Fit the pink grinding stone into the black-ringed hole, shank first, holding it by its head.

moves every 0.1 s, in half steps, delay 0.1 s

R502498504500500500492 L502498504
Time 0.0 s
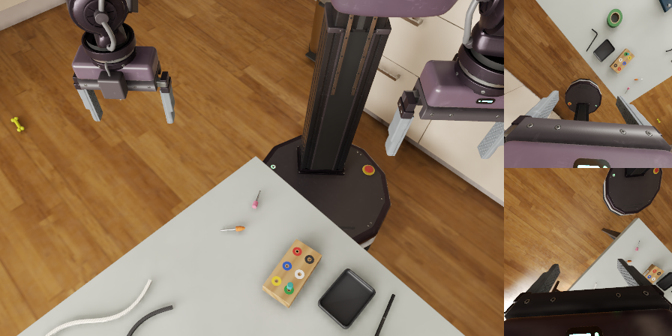C556 R453630363500600500600500497110e452537435 L562607329500600500400500503110e613518395

R506500501496498499500
R510502499487494496484
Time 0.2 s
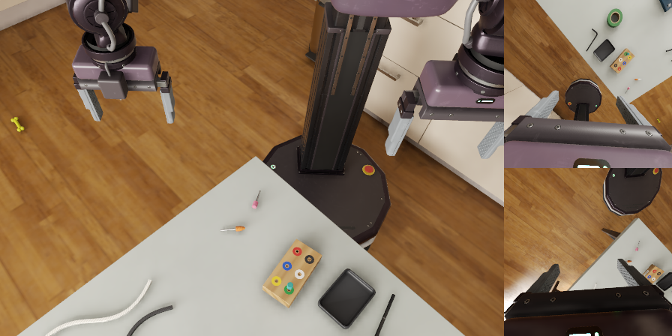C556 R454630363500600500600500497110e452537435 L562607329500600500400500503110e613518395

R518508498479486493500
R530514496472478489486
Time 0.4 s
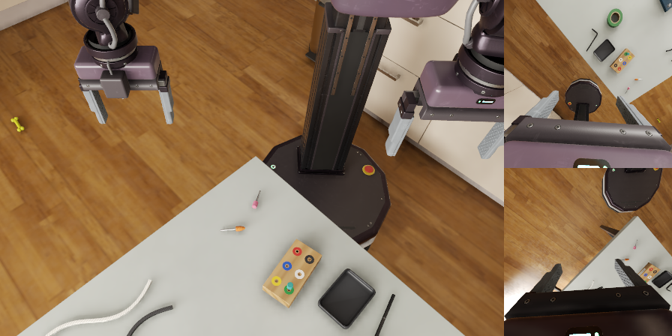C556 R454630362502600496600498499100e451539438 L562607329500600500400500503110e613518395

R541520491467470490500
R549524488465462494492e494522549
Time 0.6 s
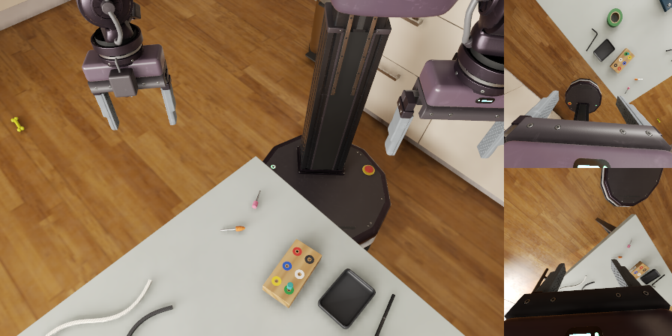C556 R457632362507599486600494508086e448544445 L562607330500600500400500503110e613518395

R551526488466456498500e501508538 L504500500
R551524488466454502493
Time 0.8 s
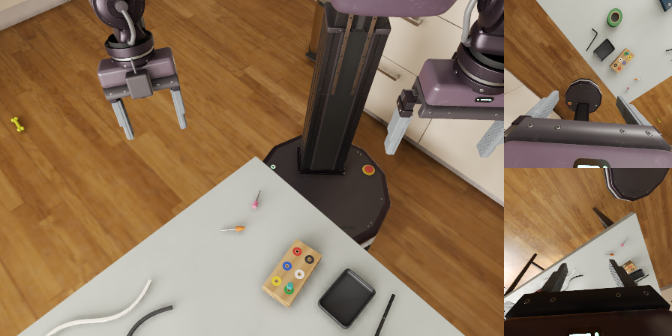C556 R464636360514595471596495527078e448546451 L562607330500600500400500503110e613518395

R549524488468452506500
R545524490471452510492
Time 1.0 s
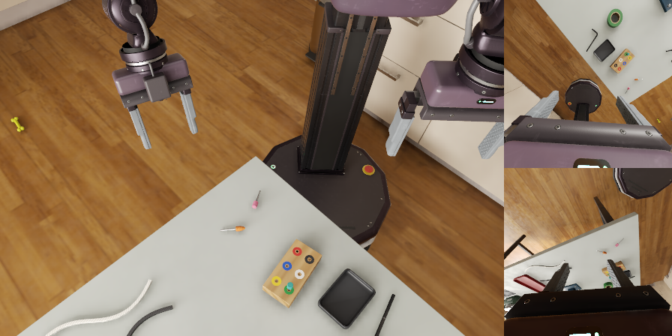C556 R469639358518591462589500545071e448547454 L562607329500600500400500503110e613518395

R543524491473452513500
R543524491474452517492
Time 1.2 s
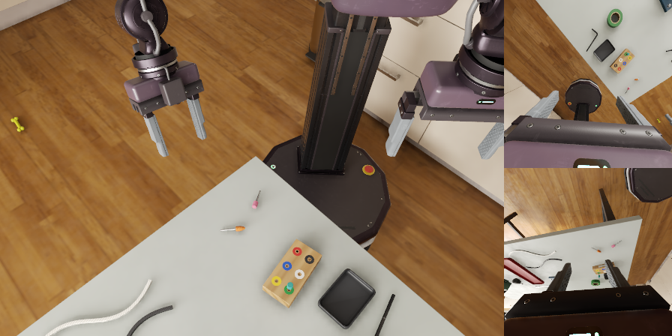C556 R474642357522587457579510560063e448547455 L562607329500600500400500503110e613518394

R541524493478450521500
R541524493481450523492
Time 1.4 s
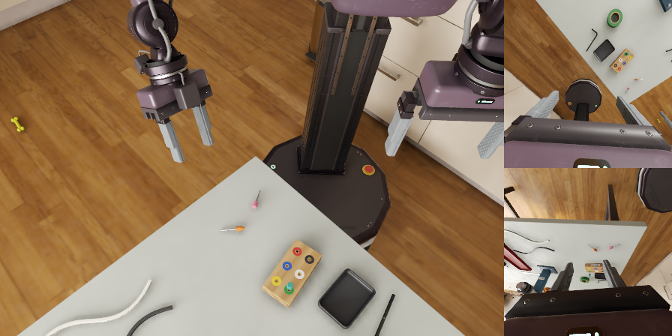C556 R477644356524585454569518570055e447549454 L562607329500600500400500503110e613518395

R539524491483450522500
R537522493487448524492
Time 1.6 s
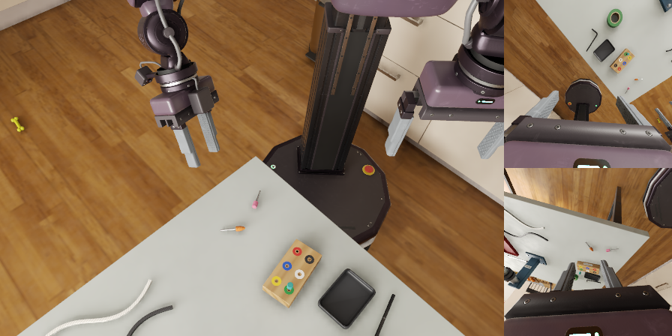C556 R482647355526584452552529580047e446551452 L562607329500600500400500503110e613518395

R535522494489448526500
R533522494491450527492
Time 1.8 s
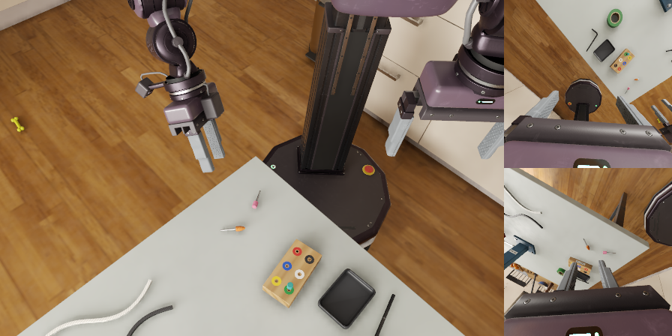C556 R486650354528584453532537587039e444554449 L562607329500600500400500503110e613518395

R534522496493450527500
R532522496495448527493
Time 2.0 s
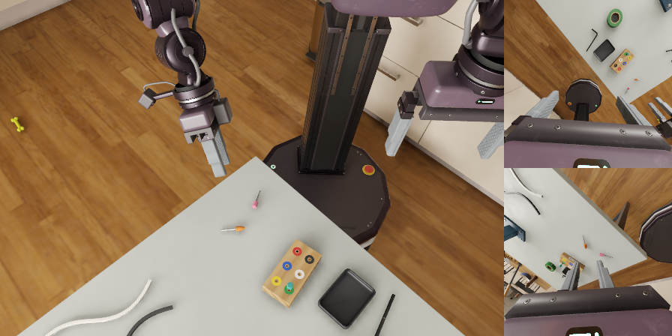C556 R490653353528586457505544590031e443559445 L562607329500600500400500503110e613518395

R530524496499448526500
R528524497501448528500
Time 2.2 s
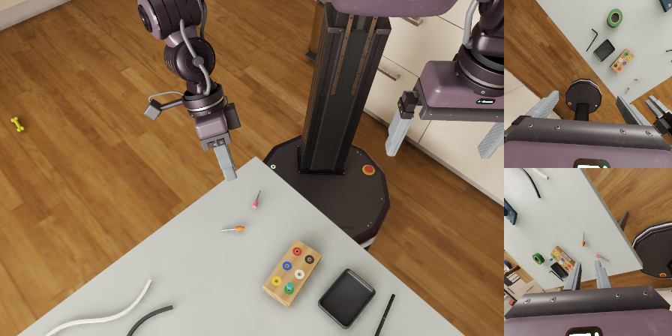C556 R494656352528588461482544588024e441567442 L562607329500600500400500503110e613518395

R524524497503450526500
R524522499507448525500
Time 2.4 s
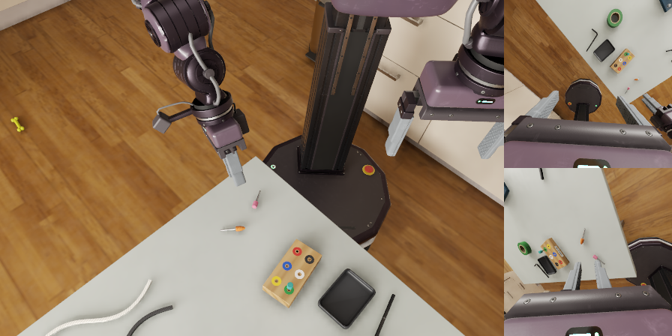C556 R497659351526591467461541583024e440581438 L562607329500600500400500503110e613518395

R526522499511448525500e531588422
R526522497513450523500e530542414
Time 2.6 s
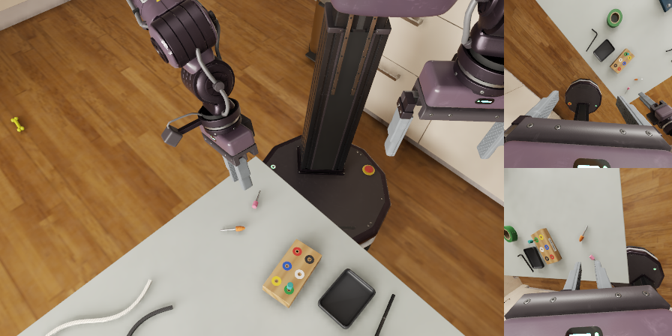C556 R499662351523594475442534574024e443595432 L562607329500600500400500503110e613518395

R520522498513454521500e522502419
R516520502514460516500e517474425
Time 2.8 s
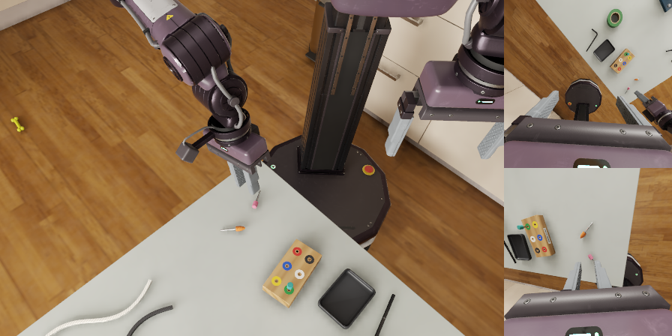C556 R501664351520596482430527566024e446600423 L562607329500600500400500503110e613518395

R512516502514464514500e516462432
R510516501516464514500e521458429
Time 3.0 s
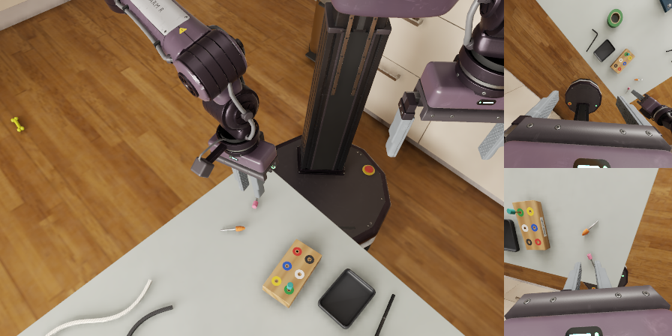C556 R503667350515599492416517552024e448598415 L562607329500600500400500503110e613518395

R508518501518466514500e529458426
R506518501518472512500e530464436
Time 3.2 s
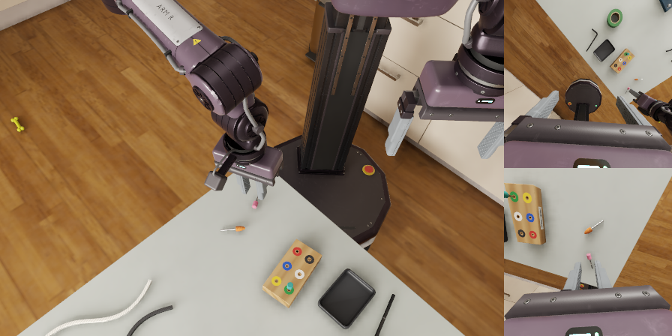C556 R504669350510599500409509540024e450593407 L562607329500600500400500503110e613518395

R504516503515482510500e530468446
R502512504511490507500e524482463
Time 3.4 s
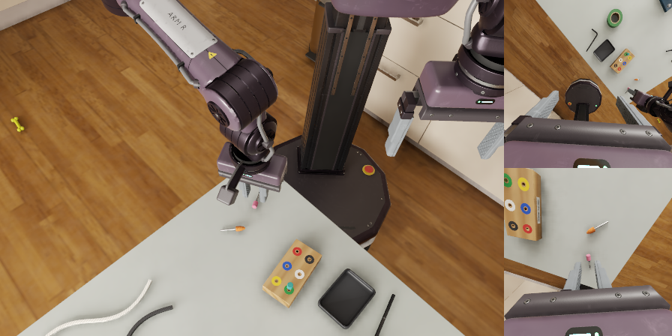C556 R505671350506600508405503532024e453589400 L562607329500600500400500503110e613518395

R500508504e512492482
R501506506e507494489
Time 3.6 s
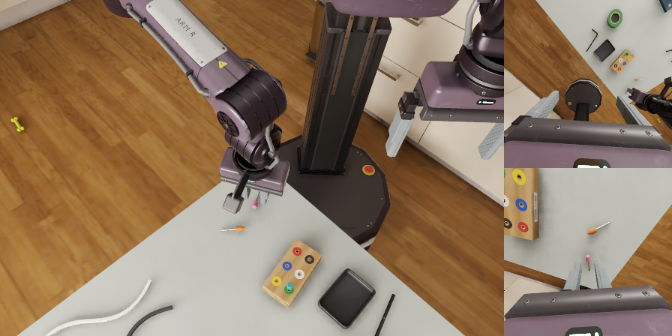C556 R505672350504599511404500529024e456586396 L562607329500600500400500503110e613518395

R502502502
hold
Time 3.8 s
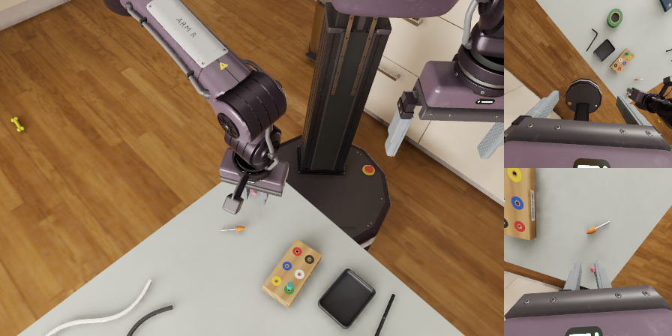C556 R504673350503599511404500529024e456585396 L562607329500600500400500503110e613518395

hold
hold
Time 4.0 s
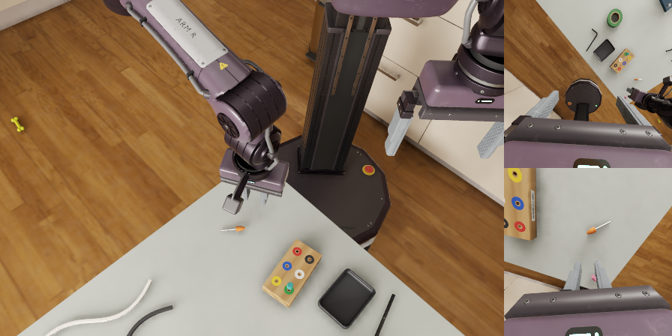C556 R505673350504599511404500529024e456585396 L562607329500600500400500503110e613518395

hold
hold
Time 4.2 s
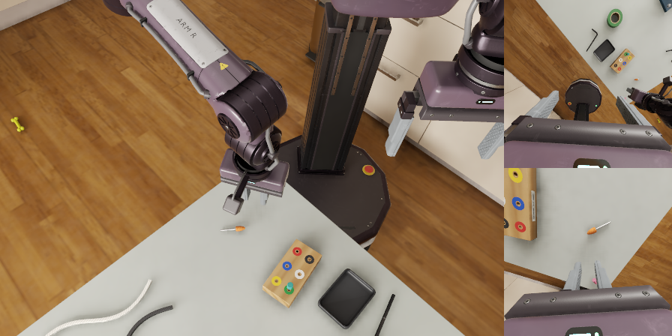C556 R505673350504599511404500529024e456585396 L562607329500600500400500503110e613518395

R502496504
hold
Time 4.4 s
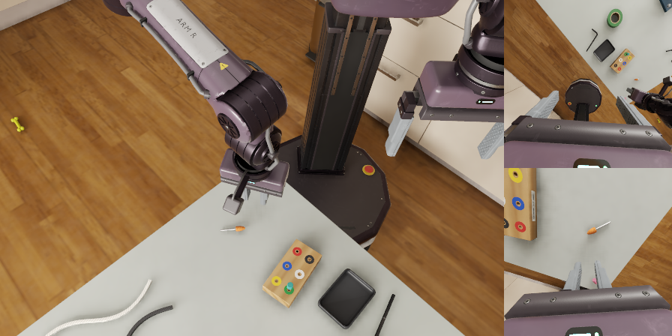C556 R505673350504599511404500529024e456585396 L562607329500600500400500503110e613518395

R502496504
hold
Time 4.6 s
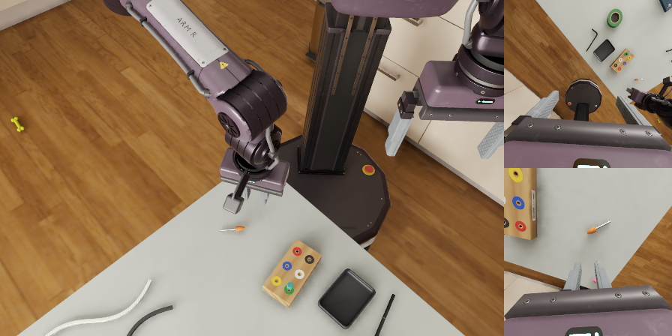C556 R505673351504599511404500529024e456585396 L562607329500600500400500503110e613518395

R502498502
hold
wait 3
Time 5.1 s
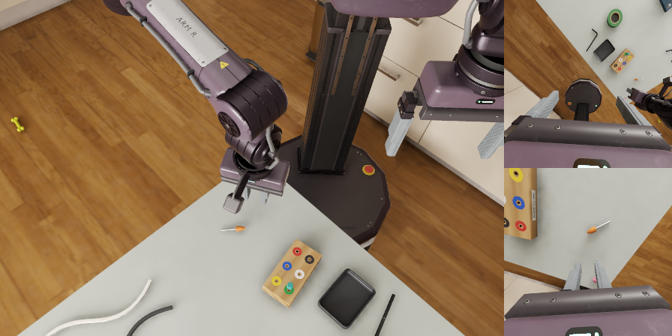C556 R505673351504599511404500529024e456585396 L562607329500600500400500503110e613518395

R504496518500494500500e500490498
R506492533500484500500e495482505
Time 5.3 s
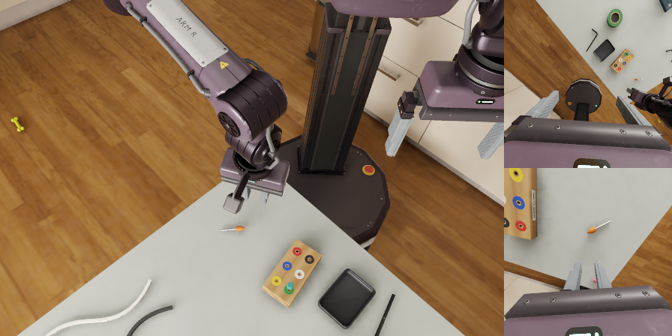C556 R505673351503599511404500528024e456585396 L562607329500600500400500503110e613518395

R506490546500472500500e493478507
R507492554500462500500e493470507
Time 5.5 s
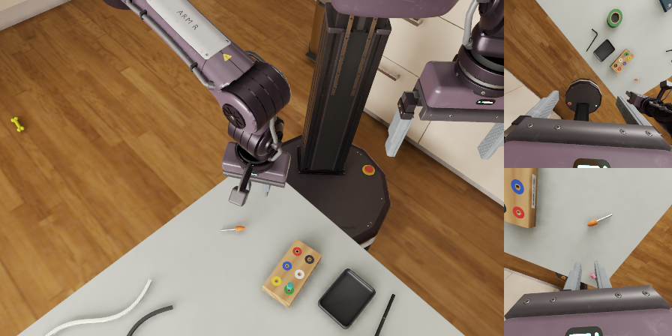C556 R505672355502599511402500520024e455583397 L562607329500600500400500503110e613518395

R508494551500458500500e497466504 Le495506495
R507498541500460500500e500468500
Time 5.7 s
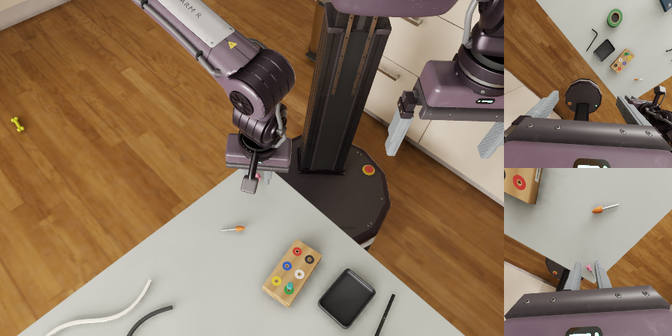C556 R506672360501599512400500509024e454580398 L562607329500600500400500503110e613518395

R504502530502466500500e507476493
R502504520502474500500e509482491
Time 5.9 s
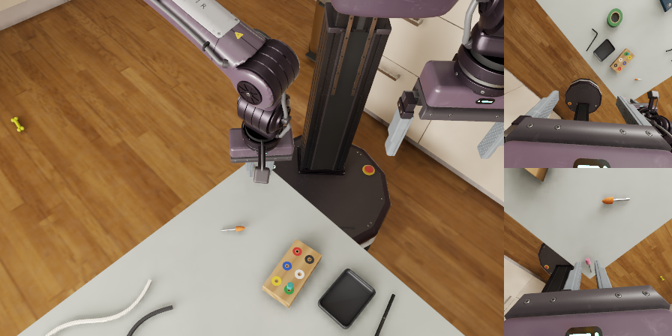C556 R506672365499599512401500490024e454576398 L562607329500600500400500503110e613518395

R503506512500486500500e505490493
R501506506500494500500e503498496
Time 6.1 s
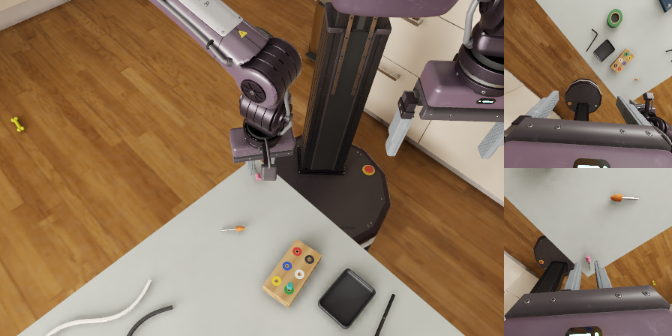C556 R506673367498599512402500481024e454574398 L562607329500600500400500503110e613518395

R502502504
hold
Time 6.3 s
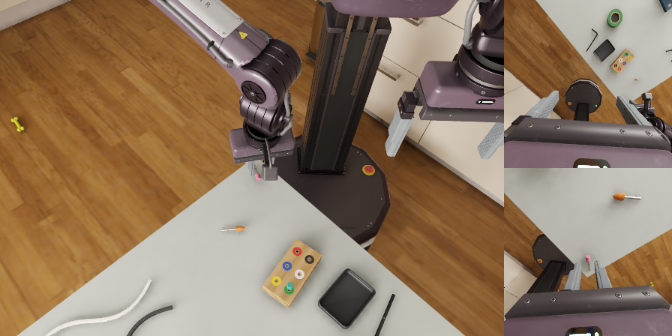C556 R506673367498599512402500480024e454573397 L562607329500600500400500503110e613518395

R502498502
hold
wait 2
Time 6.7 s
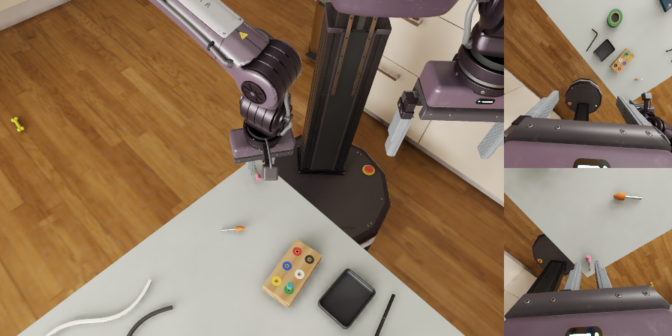C556 R506673367498599512402500480024e454573397 L562607329500600500400500503110e613518395

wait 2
R500508502
R500516502
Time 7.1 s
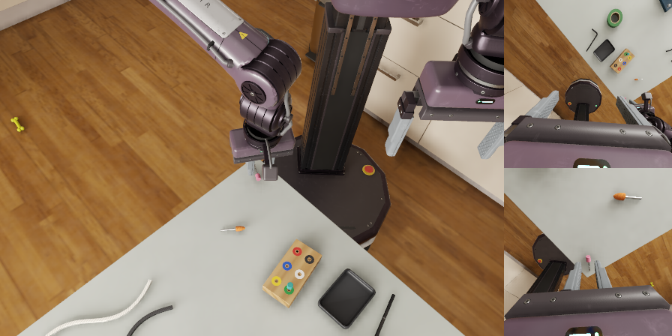C556 R506674367498599512402500480024e454573397 L562607329500600500400500503110e613518395

R500522504
R500526504
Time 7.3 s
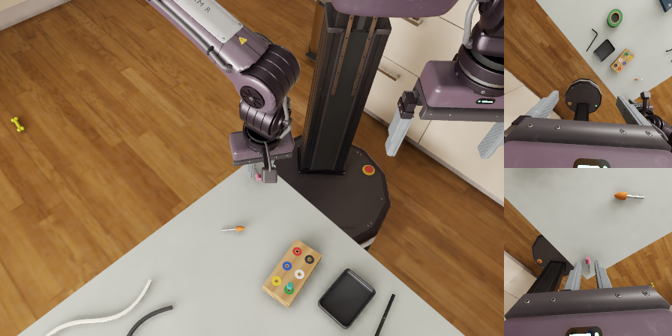C556 R506676367498599512402500480024e454574397 L562607329500600500400500503110e613518395

R502522502
R502514502
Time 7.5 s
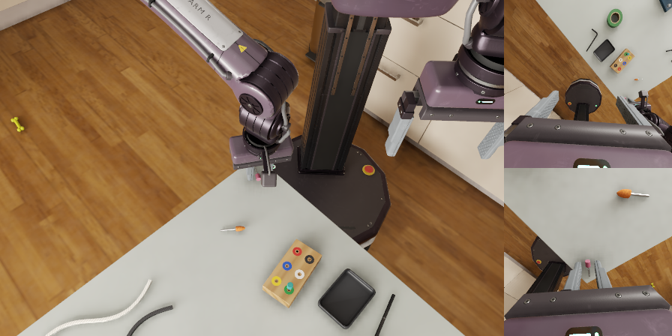C556 R506679367498599512402500480024e455576397 L562607329500600500400500503110e613518395

R502508502
hold
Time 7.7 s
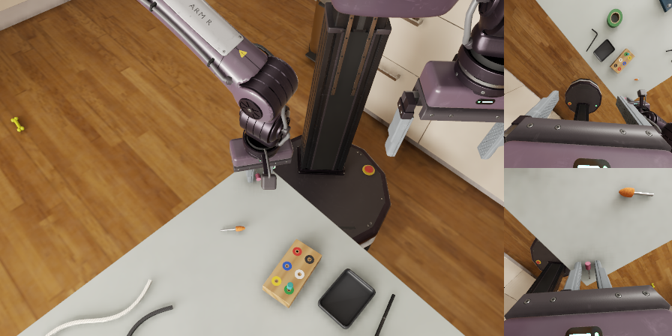C556 R506681367498599512402500480024e455576396 L562607329500600500400500503110e613518395

R502500502498502500476
hold
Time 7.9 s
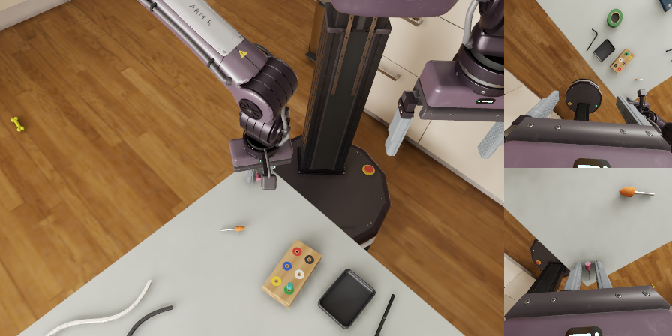C556 R506681367498599512402500480024e455576396 L562607329500600500400500503110e613518395

R500500502500500500500
hold
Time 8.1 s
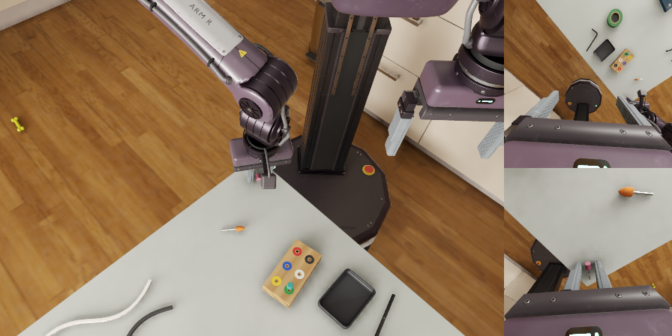C556 R506681367498599512402500481024e455577396 L562607329500600500400500503110e613518395

hold
hold
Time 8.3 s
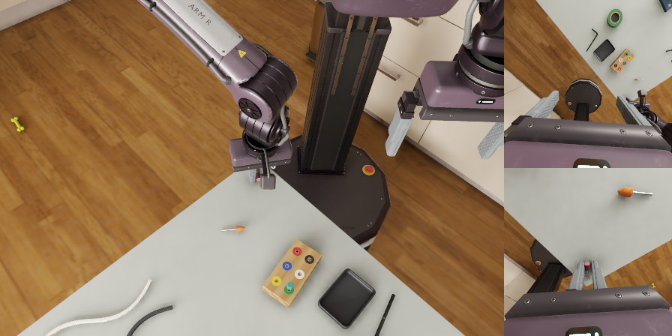C556 R506681367498599512402500480009e455577396 L562607329500600500400500503110e613518395

hold
hold
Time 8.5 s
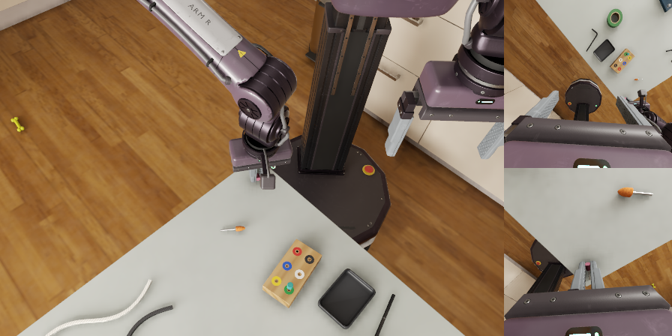C556 R506681367498599512402500480009e455577396 L562607329500600500400500503110e613518395

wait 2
R504490500494500499500
R507476495488500498500
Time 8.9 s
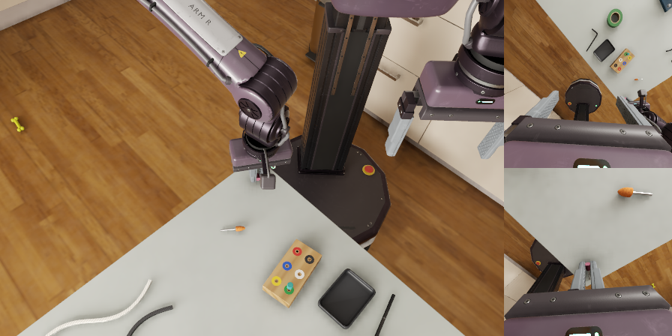C556 R506681367498599512402500480008e455577396 L562607329500600500400500503110e613518395

R512464484475500495500
R515458472465500494500
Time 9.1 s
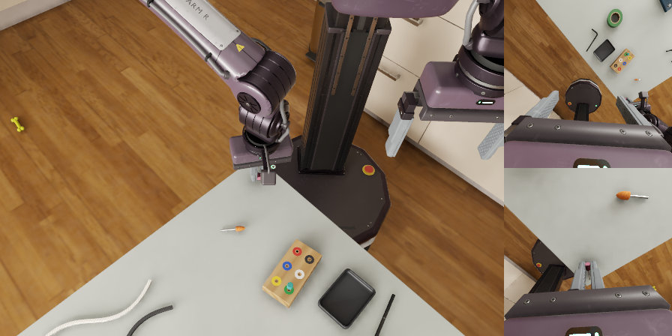C556 R507678366499600507402500480008e453576398 L562607329500600500400500503110e613518395

R521456457455500492500
R528458446448500490500
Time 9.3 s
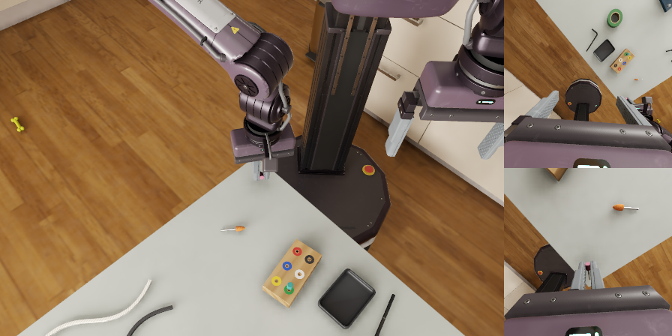C556 R508675364500600498402500480008e450575403 L562607329500600500400500503110e613518395

R533464439446500491500
R534470435446500489500e484510536
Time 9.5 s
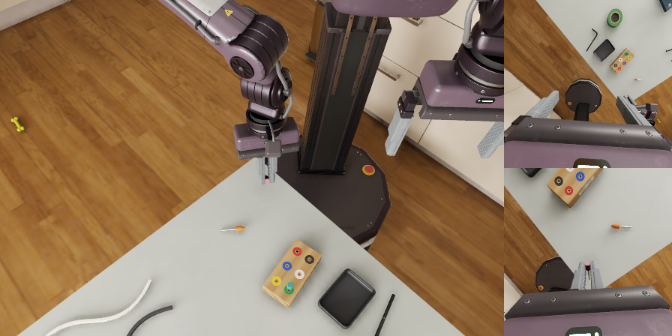C556 R511669357505597474402500480008e447575409 L562607329500600500400500503110e613518395

R536474433446498489500
R536476433446498489500
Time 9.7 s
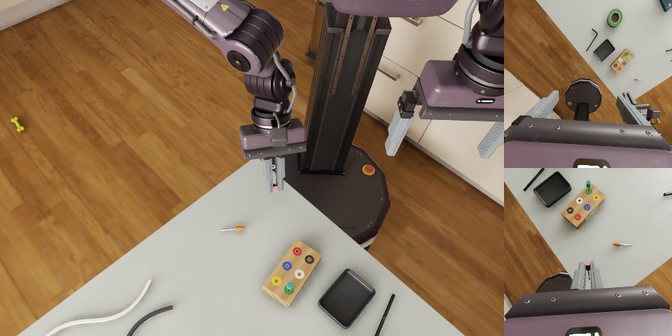C556 R515666350509589456402500480008e446576413 L562607329500600500400500503110e613518395

R531482442450500490500
R526486446455500492500e499542510
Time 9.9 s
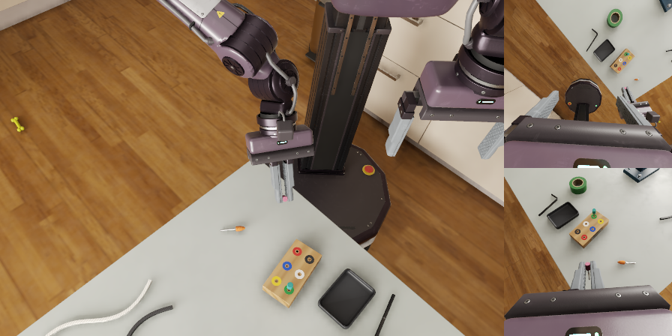C556 R519664342513578439402500480008e445579415 L562607329500600500400500503110e613518395

R526492448457500491500e505552495
R524496451457500491500e515558478
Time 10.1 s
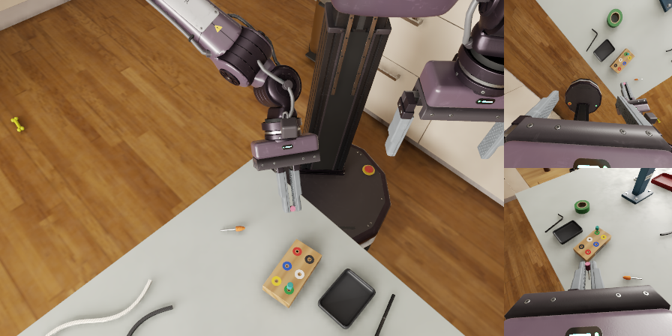C556 R521662336515566427402500480008e445583416 L562607329500600500400500503110e613518395

R524498453457500491500e526568467
R523502455457500493500e537574457
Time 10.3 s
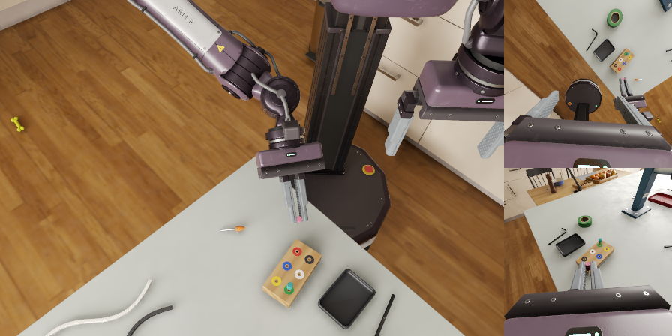C556 R524662330517554417402500480008e446589414 L562607329500600500400500503110e613518395

R523506461459500493500e544568450
R520510469467500494500
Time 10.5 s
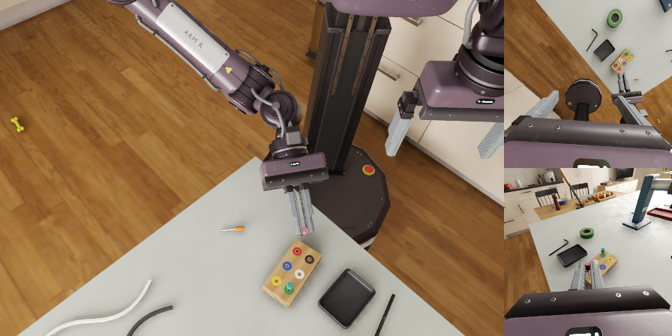C556 R526662325518539410402500481008e450597410 L562607329500600500400500503110e613518394

R515512478480500499500
R511510489490500499500
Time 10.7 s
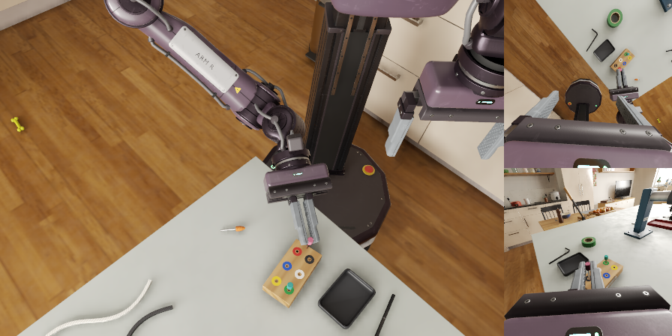C556 R528663321519527406402500481008e454603405 L562607329500600500400500503110e613518395

R508508497
R504504501
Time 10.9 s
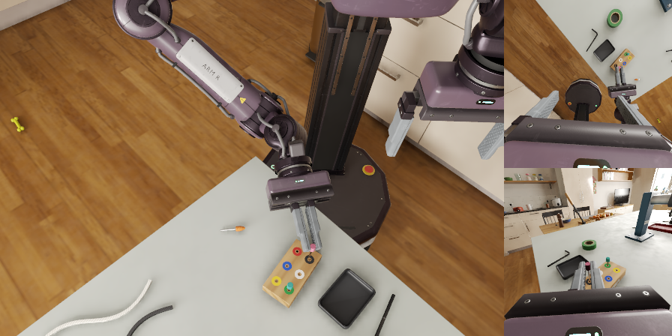C556 R529665319519523405402500481008e457605403 L562607329500600500400500503110e613518395

hold
hold
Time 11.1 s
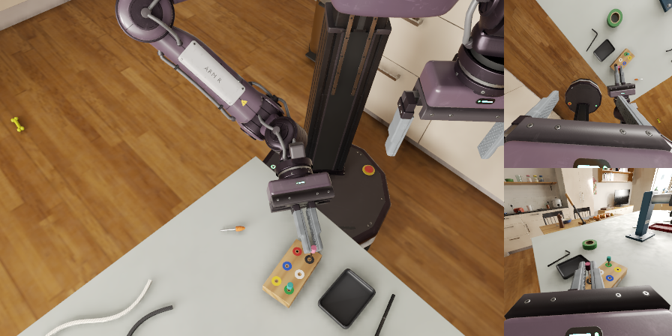C556 R529665319519523404402500481008e457606403 L562607329500600500400500503110e613518395

hold
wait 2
R500502500
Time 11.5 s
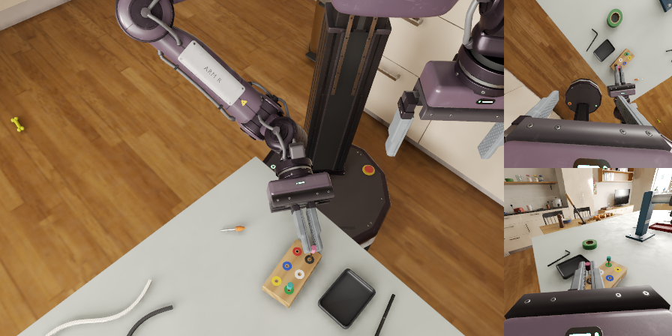C556 R529665319519523405402500481008e457606403 L562607329500600500400500503110e613518395

R500504500
hold
